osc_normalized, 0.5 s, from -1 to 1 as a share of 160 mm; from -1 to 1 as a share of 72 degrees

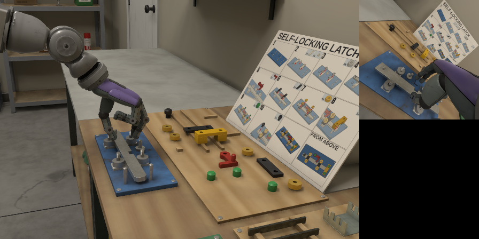R 308 521 59, 6 -3 -100, 43 90 0, 33, tips 14 24 122, 24 71 123, 6 72 123, -8 29 69, -17 31 60. Base. Camera 907 59 376, -64 68 -35, 72 69 3

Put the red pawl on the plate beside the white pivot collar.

[0.005, -0.002, 0.061, 0.000, 0.000, 0.000, 0.33, 0.000, 0.000, 0.000, -0.006, -0.009, 0.000, 0.000, -0.009, -0.007, -0.006, 0.010, 0.041, -0.006, 0.015, 0.045, 0.000, 0.000, 0.000]
